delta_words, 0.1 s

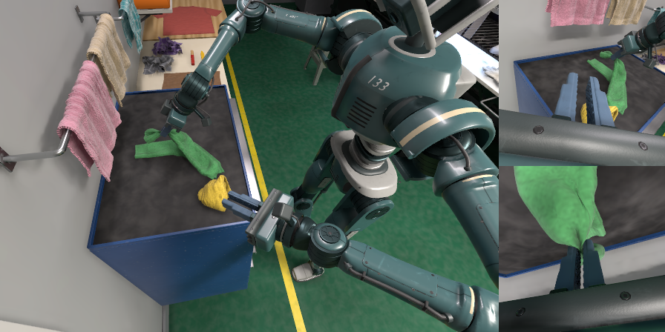R -251 586 593, -58 82 -2, 3 -1 -100, 6. L -20 468 272, -84 17 52, 52 -1 85, 13. Base. Camera 1639, 3 79 62, 100 -4 0

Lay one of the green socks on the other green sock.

R left 14 down 17 away 1 ccw 3 tipright 2 close 1 L right 0 B500500500
